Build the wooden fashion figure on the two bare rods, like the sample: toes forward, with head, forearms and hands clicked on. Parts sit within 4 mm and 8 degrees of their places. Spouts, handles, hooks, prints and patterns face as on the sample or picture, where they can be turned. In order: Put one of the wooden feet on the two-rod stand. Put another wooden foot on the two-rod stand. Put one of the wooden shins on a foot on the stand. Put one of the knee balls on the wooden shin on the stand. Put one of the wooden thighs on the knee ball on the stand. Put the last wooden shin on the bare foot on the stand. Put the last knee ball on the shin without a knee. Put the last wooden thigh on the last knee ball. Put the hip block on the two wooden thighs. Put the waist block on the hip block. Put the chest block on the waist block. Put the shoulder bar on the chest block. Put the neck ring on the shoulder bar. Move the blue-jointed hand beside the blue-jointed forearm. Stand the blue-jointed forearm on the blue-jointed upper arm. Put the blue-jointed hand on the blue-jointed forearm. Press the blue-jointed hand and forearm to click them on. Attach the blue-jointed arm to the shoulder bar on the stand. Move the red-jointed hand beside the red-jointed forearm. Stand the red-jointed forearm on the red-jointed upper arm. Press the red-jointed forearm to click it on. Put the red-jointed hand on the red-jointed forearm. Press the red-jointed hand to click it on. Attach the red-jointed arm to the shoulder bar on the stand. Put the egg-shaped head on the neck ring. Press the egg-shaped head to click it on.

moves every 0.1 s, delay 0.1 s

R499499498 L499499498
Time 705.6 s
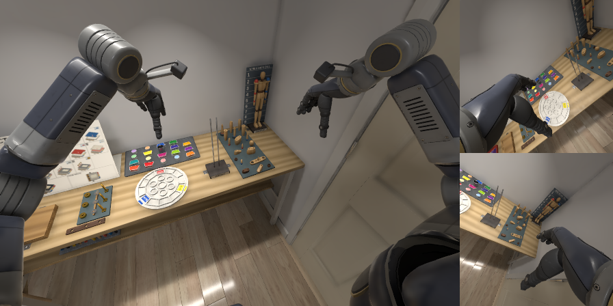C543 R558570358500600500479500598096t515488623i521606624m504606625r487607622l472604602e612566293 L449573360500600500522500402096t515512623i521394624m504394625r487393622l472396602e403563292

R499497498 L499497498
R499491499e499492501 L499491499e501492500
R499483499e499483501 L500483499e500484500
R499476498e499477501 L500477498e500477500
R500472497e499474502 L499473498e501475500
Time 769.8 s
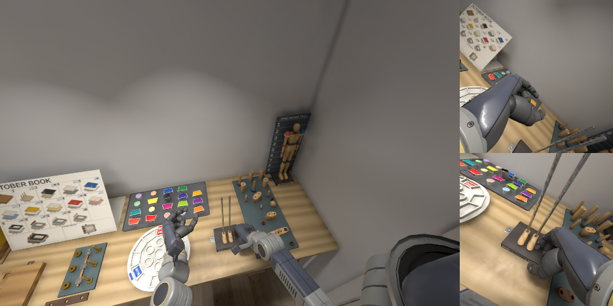C543 R507699323474596490471502596019t515523624i515572626m507543574r490541566l479540559e566633237 L466639324544534583588500453017t515476624i515431626m506457575r490460566l478461560e458625192

Ri501498500
Rl500499501
Ri501498499
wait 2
Ri499501500
hold
R503497501
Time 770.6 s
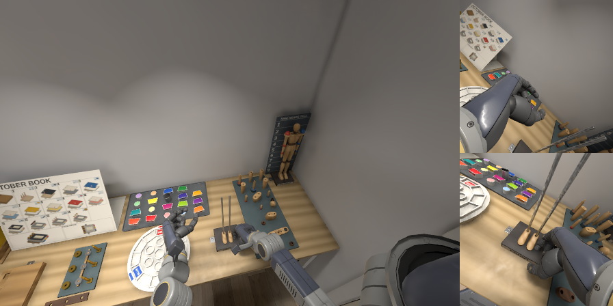C543 R507700323474596490471503596019t515523624i515570625m507543574r490540566l479539560e566633237 L466639324544534583588500453017t515476624i515431626m506457575r490460566l478461560e458625192

R510494503i500501501
R518489505500501501500
R525484508501503501500
R522486505501507503500
R511493497501512506500
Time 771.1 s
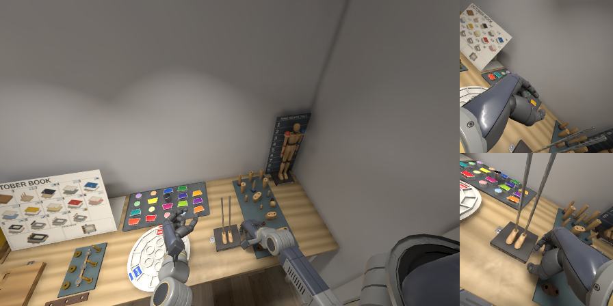C543 R515694326473596491475501597019t515523624i515571626m507543574r490540566l479539560e567632236 L466639324544534583588500453017t515476624i515431626m506457575r490460566l478461560e458625192

R501497493502515507500
R498498494502515507500
R497497499502515508500
R497496507502515508500
R497495516502515507500
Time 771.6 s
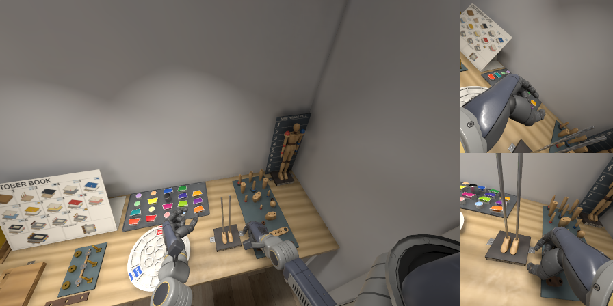C543 R516692326459591504502497600019t515523624i515571626m507543574r490540566l479539560e568629228 L466639324544534583588500453017t515476624i515431626m506457575r490460566l478461560e458625192

R497492525502515507500
R498491532502515507500
R498490538502515507500
R500488542502515507500
R504488545501514507500
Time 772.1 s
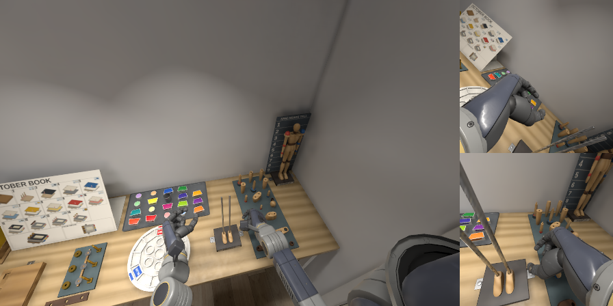C543 R514688343450584520531496595019t515523624i515571626m507543574r490540566l479539560e558633233 L466639324544534583588500453017t515476624i515431626m506457575r490460566l478461560e459625192

R510488546501513506500
R516488545502511505500
R522489542502509504500
R526489540501508504500
R530489538501507503500
